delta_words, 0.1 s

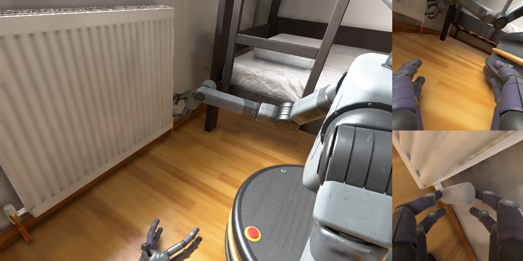R -79 643 1179, -65 69 32, -35 -65 68, 63, tips 22 -42 176, 22 40 176, -22 37 176, -22 -37 176. L -20 771 467, 45 7 89, 84 -37 -39, 151, tips 22 88 176, 22 -88 176, -22 -88 176, -22 88 176. Camera 862, 4 56 83, 100 -7 0

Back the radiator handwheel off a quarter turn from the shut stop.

R right 1 down 1 near 2 cw 5 tipright 1 close 3t500502500i500499500m500501500r500499500 L right 0
